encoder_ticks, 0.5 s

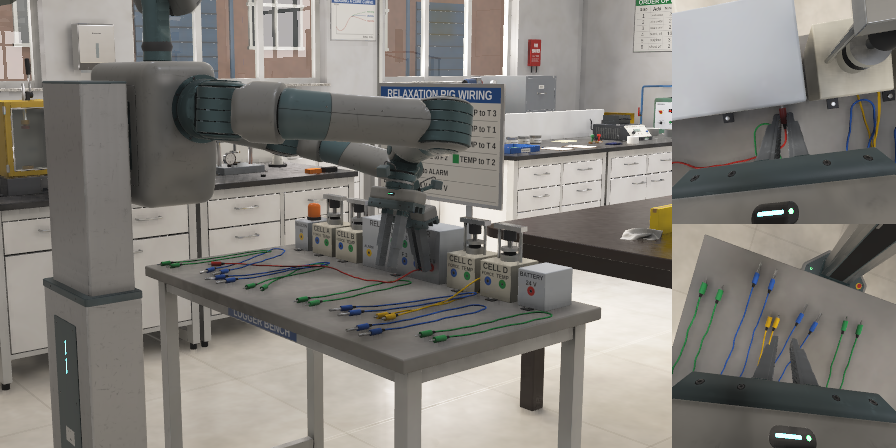R joints 86 50 -101 116 -86 87 54, 467 -273 119, -26 -4 -97, -18 98 1, 22. L joints 79 -7 -100 57 -109 71 -111, 717 -128 50, 25 1 -97, 0 -100 -1, 11. Torso joints 785. Base. Camera -837 -1776 542, 60 78 -17, 79 -61 -1
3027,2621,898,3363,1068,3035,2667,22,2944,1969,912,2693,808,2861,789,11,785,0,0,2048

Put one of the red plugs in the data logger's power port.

3027,2621,898,3360,1069,3035,2665,22,2941,1958,913,2657,806,2850,767,0,785,0,0,2048
